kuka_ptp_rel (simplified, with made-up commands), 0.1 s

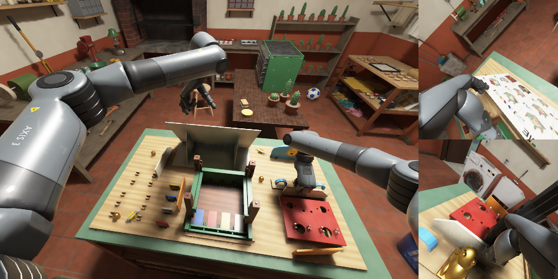R joints 66 48 -88 62 107 -97 -159, 531 -336 78, -1 1 -100, -100 -4 1, 0, tips 17 37 123, 24 54 125, 6 54 124, -13 40 64. L joints 91 42 -75 76 85 -102 130, 668 117 363, -6 -34 -94, -17 -92 35, 96, tips 17 13 122, 29 -106 123, 6 -107 125, -13 -40 67. Torso joints 791. Base. Head 7 44. Camera 132 10 710, 72 9 -69, 13 -99 0

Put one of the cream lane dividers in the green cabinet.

R: PTP_REL {A1 0.30, A2 0.68, A3 0.19, A4 0.94, A5 0.14, A6 -0.33, A7 0.39}
R: GRIP(0.0)
R: SET_ring({ring_x 0.0, ring_y -0.3, ring_z -0.9})
